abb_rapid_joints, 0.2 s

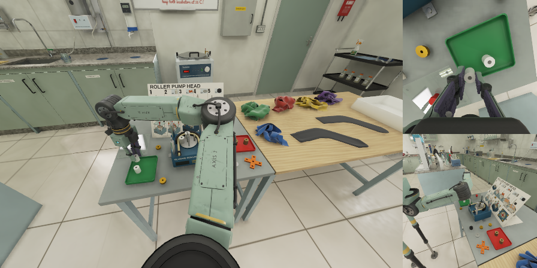R joints 26 107 -90 99 -73 87 7, 692 213 840, 0 0 -100, -91 41 0, 21. Torso joints 572. Base. Camera 240 -15 1311, 75 -13 -65, -18 -98 0
MoveAbsJ [26.0,106.9,-90.5,98.9,-73.2,87.1,6.7], vmax, fine, tool0;
g_MoveTo 21.3;
Set_torso [571.9];
Set_base [0.0,0.0,0.0];

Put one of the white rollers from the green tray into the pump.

MoveAbsJ [28.8,110.3,-86.1,97.8,-69.1,91.1,4.3], vmax, fine, tool0;
g_MoveTo 13.8;
Set_base [-0.1,-0.1,0.0];
